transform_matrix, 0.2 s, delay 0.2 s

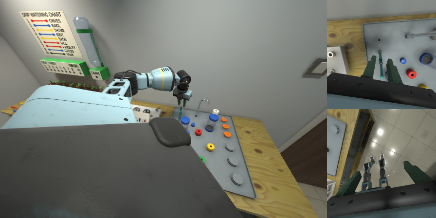R 325 -168 348, 0 0 -100, 0 -100 0, 110. L 485 590 147, 14 10 -98, 56 -83 0, 28. Base. Head 66 39. Camera 115 78 607, 32 71 -63, 91 -41 0
right matrix: 1.000 0.000 0.005 0.325 0.000 -1.000 0.002 -0.168 0.005 -0.002 -1.000 0.348; gripper: 0.110
left matrix: 0.818 0.556 0.145 0.485 0.547 -0.831 0.101 0.590 0.176 -0.004 -0.984 0.147; gripper: 0.028
base: 0.000 0.000 0.000
head: 1.151 0.686

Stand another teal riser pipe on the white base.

right matrix: 1.000 -0.001 0.004 0.325 -0.001 -1.000 0.002 -0.168 0.004 -0.002 -1.000 0.348
left matrix: 0.818 0.557 0.144 0.485 0.548 -0.830 0.101 0.590 0.176 -0.004 -0.984 0.119
